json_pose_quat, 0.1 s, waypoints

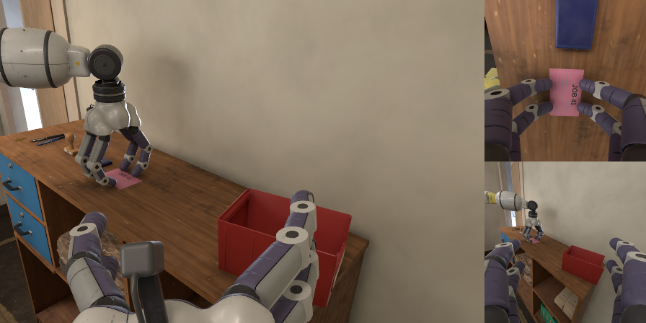R 602 -97 1226, 60 80 -7, 80 -58 16, 202, tips 29 -117 235, 29 116 235, -29 116 235, -29 -116 235. L 740 613 969, 0 0 -100, 96 27 1, 56, tips 29 42 222, 29 -40 222, -29 -41 222, -29 40 222. Camera 429 -383 1472, 57 72 -41, 80 -60 5
{"right": {"position": [0.602, -0.097, 1.226], "rotation": [0.255, -0.626, -0.378, -0.633], "gripper": 0.202, "thumb": [0.029, -0.117, 0.235], "index": [0.029, 0.116, 0.235], "middle": [-0.029, 0.116, 0.235], "ring": [-0.029, -0.116, 0.235]}, "left": {"position": [0.740, 0.613, 0.969], "rotation": [0.000, 0.604, 0.797, 0.003], "gripper": 0.056, "thumb": [0.029, 0.042, 0.222], "index": [0.029, -0.040, 0.222], "middle": [-0.029, -0.041, 0.222], "ring": [-0.029, 0.040, 0.222]}}

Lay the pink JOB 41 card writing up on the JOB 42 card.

{"right": {"position": [0.603, -0.096, 1.225]}, "left": {"position": [0.740, 0.613, 0.984], "rotation": [-0.002, 0.603, 0.797, -0.001], "gripper": 0.051, "thumb": [0.029, 0.039, 0.219], "index": [0.029, -0.038, 0.220], "middle": [-0.029, -0.038, 0.219], "ring": [-0.029, 0.038, 0.219]}}
